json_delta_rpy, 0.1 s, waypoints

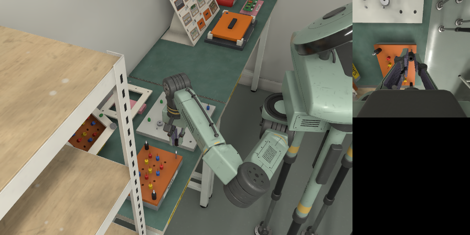R 572 30 120, 0 -1 -100, -95 32 0, 13. Base. Camera 501 899 1094, 6 -71 -71, -100 -8 0

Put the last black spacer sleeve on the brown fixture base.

{"arm": {"position": {"x": 1.3, "y": 10.9, "z": -14.2}, "rotation": {"roll": 0.4, "pitch": 0.0, "yaw": 0.0}, "grip": 0.00}, "base": {"forward": 0.0, "left": 0.6, "turn_left": 0.0}}
